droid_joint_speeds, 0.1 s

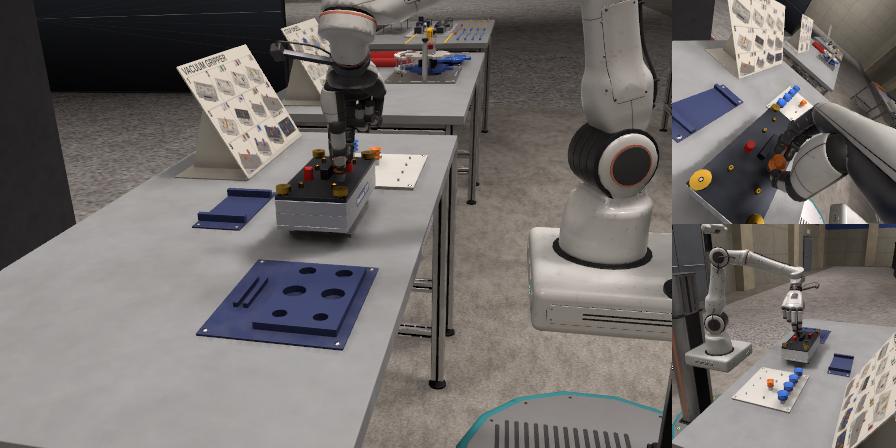R joints -23 3 106 -67 98 83, 534 45 134, 4 -1 -100, 16 -99 2, 25, tips 22 41 176, 34 88 178, 9 87 177, -14 61 79, -31 59 72. Torso joints 374. Base. Camera 251 1203 468, 23 -90 -37, -97 -23 -4

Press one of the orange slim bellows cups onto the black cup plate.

[0.00, 0.00, 0.00, 0.00, 0.00, 0.00, 0.72, 0.000, 0.000, 0.000, 0.000, 0.000, 0.000, 0.000, 0.000, 0.000, 0.000, 0.000, 0.000, 0.000, 0.000, 0.000, 0.000, 0.000, 0.000, 0.00]
